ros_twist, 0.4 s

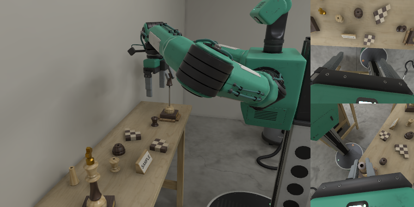R 529 -40 247, -53 47 -71, 67 74 -1, 20. L 450 326 293, 0 0 -100, 0 -100 0, 110. Camera 105 1088 553, 39 -85 -36, -91 -41 -2

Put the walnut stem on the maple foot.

right_twist: {linear: {x: 0.000, y: 0.001, z: -0.020}, angular: {x: 0.00, y: 0.00, z: 0.00}}
right_gripper: {position: 0.000}
left_twist: {linear: {x: 0.000, y: 0.000, z: 0.000}, angular: {x: 0.00, y: 0.00, z: 0.00}}
left_gripper: {position: 0.110}
